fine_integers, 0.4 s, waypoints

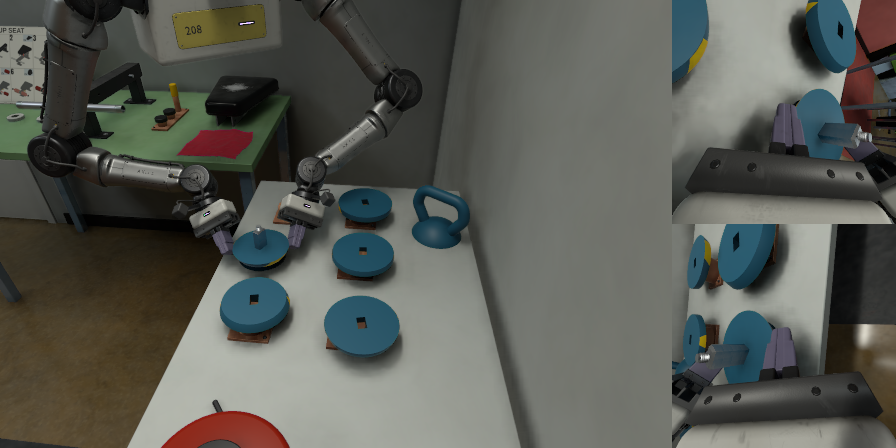R 310 -150 44, 81 -3 -59, -38 -79 -48, 0. L 380 -14 44, 53 -61 -59, -38 -79 48, 0. Base. Camera 1061 -359 653, -67 45 -59, 56 83 0
31035,-14960,4379,-24425,8509,-12579,0,37951,-1376,4437,23451,-2656,8798,0,0,0,0

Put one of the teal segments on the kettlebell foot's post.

31121,-15055,3331,-24101,8479,-12554,0,37811,-1367,3394,23161,-2740,8532,36,1,6,-3
